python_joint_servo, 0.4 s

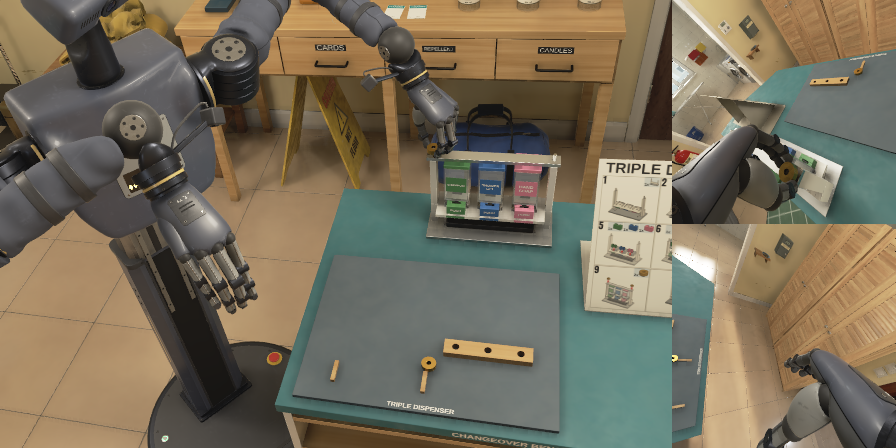R joints 111 30 -78 112 -102 98 -100, 484 -59 445, 0 0 -100, 100 0 0, 96, tips 15 -12 123, 21 106 124, 4 106 125, -13 107 122, -28 104 102. L joints 73 127 -92 124 88 -34 2, 296 525 214, 0 0 -100, -100 -6 0, 23, tips 14 -28 125, 24 -65 125, 7 -66 125, -10 -40 66, -21 -39 59. Torso joints 834. Base. Camera 1115 -274 1123, -60 39 -70, 63 77 -12
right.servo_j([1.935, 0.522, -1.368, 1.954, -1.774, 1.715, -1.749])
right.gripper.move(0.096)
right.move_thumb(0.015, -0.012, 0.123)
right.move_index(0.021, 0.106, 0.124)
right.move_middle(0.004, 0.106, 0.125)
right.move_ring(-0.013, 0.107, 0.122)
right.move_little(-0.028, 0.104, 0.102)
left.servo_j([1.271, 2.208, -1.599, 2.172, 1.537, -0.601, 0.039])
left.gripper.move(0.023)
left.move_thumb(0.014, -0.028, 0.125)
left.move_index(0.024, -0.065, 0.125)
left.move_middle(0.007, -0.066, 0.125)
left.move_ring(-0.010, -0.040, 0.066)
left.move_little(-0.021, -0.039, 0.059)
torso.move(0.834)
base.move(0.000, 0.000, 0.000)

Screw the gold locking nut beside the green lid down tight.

right.servo_j([1.938, 0.521, -1.367, 1.951, -1.773, 1.716, -1.750])
left.servo_j([1.451, 2.143, -1.659, 1.991, 1.978, -0.854, -0.747])
left.gripper.move(0.005)
left.move_thumb(0.015, -0.037, 0.122)
left.move_index(0.023, -0.059, 0.124)
left.move_middle(0.006, -0.063, 0.124)
left.move_ring(-0.010, -0.040, 0.060)
left.move_little(-0.020, -0.040, 0.054)
torso.move(0.833)
